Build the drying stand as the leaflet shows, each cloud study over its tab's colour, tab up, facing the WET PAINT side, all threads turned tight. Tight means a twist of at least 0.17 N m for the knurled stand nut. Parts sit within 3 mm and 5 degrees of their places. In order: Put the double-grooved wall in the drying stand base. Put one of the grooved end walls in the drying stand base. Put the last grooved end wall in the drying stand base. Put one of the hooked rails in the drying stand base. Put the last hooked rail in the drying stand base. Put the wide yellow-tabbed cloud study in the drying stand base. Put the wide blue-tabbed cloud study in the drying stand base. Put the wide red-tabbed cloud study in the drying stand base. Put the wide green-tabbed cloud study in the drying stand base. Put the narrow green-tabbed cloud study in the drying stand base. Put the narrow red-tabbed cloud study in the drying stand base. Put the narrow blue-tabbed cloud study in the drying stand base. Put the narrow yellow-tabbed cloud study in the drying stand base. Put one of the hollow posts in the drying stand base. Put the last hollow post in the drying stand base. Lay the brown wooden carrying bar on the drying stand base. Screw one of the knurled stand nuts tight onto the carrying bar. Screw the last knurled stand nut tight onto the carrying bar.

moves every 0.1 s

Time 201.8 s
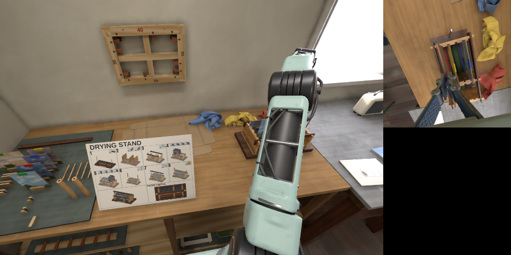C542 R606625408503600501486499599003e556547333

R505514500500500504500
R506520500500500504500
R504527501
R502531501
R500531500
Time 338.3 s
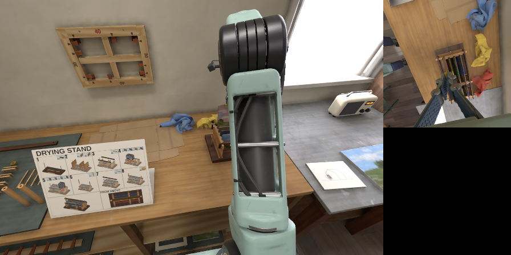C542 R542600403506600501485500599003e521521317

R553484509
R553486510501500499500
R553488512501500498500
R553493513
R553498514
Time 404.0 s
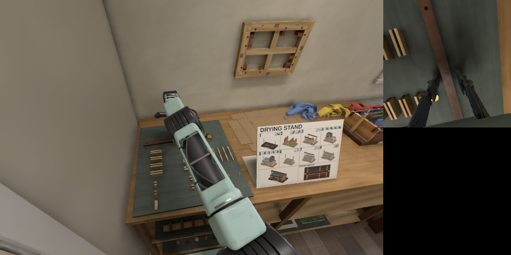C542 R472677424499600500480500598046e492581342

R500500500500500500469
hold
R500500500
hold
hold
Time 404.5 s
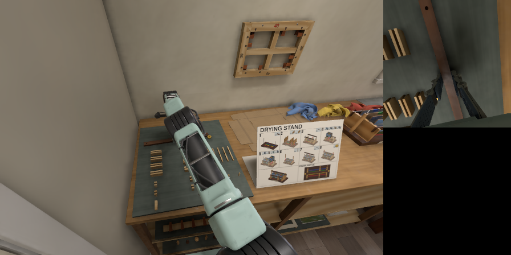C542 R472677424499600500480500598025e492581342

hold
R500497500
R501483500
R503466500
R514457499
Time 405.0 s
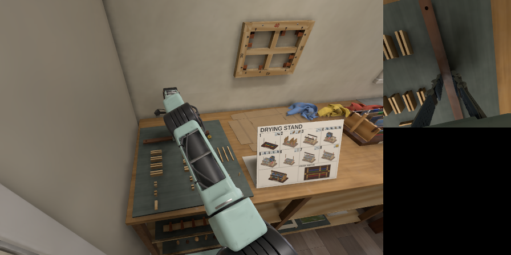C542 R473670424499600500480500598025e492576341

R527460498
R538466498
R543472497
R545477496500501499500
R546479496
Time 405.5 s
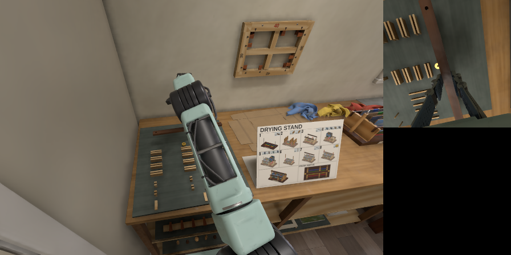C542 R492653422499600500480499598025e499557338

R547481497499501499500
R549482497
R549484497500501500500
R549485497500501500500e518488498
R550486497
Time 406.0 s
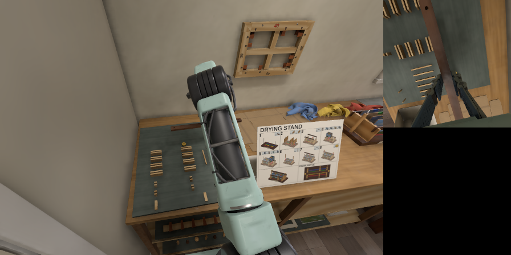C542 R518644421499600500482500598025e510548337

R550487497499501499500
R551486496
R552485496
R552486496500501500500
R553486497
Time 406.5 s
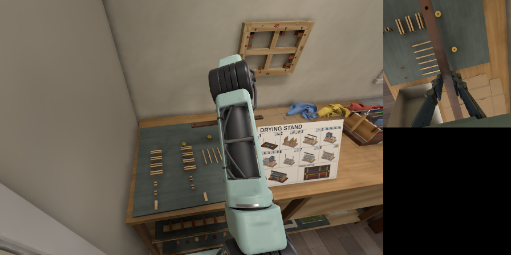C542 R546636419499600500483500599025e523545337

R554486497500501499500
R554486496500501499500
R552487496
R552487497500501499500
R546488497
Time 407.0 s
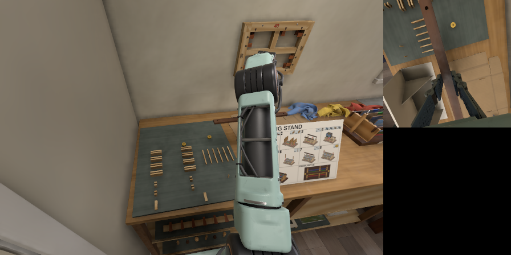C542 R574629417500600500485500599025e538547338

R538490497500501500500
R521494498
R507498500
hold
R499500500
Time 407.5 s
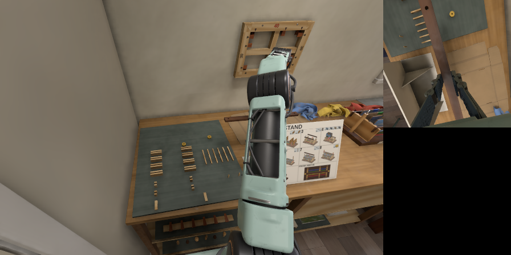C542 R585626416500600500485500599025e545550338

hold
hold
B500498500
B500495500
B500493500
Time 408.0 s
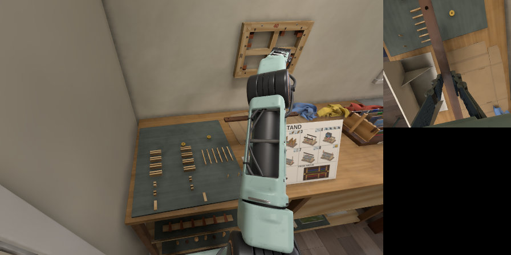C542 R585626416500600500485500599025e545550338

B500492500
B500491500
B500489500
B500486500
B500485500
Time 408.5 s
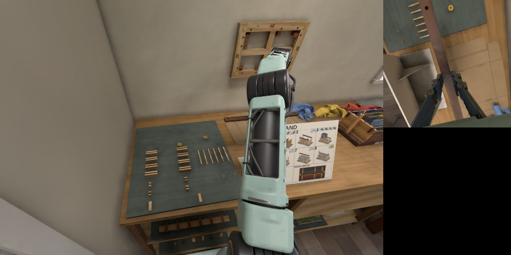C542 R585626416500600500485500599025e544550338

B500483500
B500482500
B500480500
B500479500
B500477500
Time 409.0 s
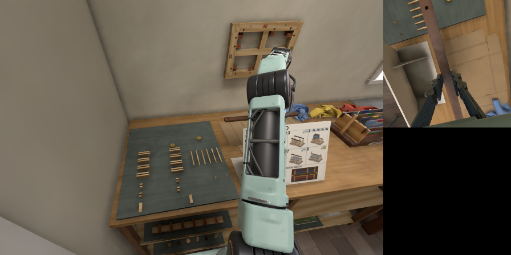C542 R585626416500600500485500599025e544550338

B500476500
B500474500
B500473500
B500471500
B500470500
